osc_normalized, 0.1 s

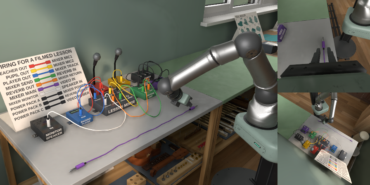R 387 -136 54, -69 -34 -64, -44 90 0, 24. Base. Camera 994 938 687, -28 -86 -43, -95 30 3

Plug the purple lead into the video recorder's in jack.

[-0.056, -0.028, -0.025, 0.000, 0.000, 0.000, 0.57, 0.000, 0.000, 0.000]
